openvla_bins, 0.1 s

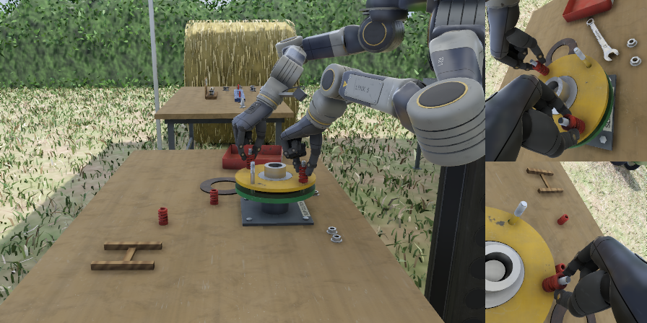R 17 -18 1095, -3 94 34, -87 14 -48, 4, tips 15 34 124, 15 61 125, 7 45 63, -10 43 56, -22 42 51. L 142 16 979, 0 96 28, 60 22 -77, 8, tips 15 -31 124, 15 -63 125, 7 -45 63, -10 -43 55, -22 -42 51. Base. Camera 424, -1 -96 -28

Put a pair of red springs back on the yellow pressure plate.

128 128 128 128 128 128 14 128 125 128 128 131 128 128 128 128 128 128 128 128 128 128 128 128 128 128 128 128 24 128 131 128 128 125 129 128 128 128 128 128 128 128 128 128 128 128 128
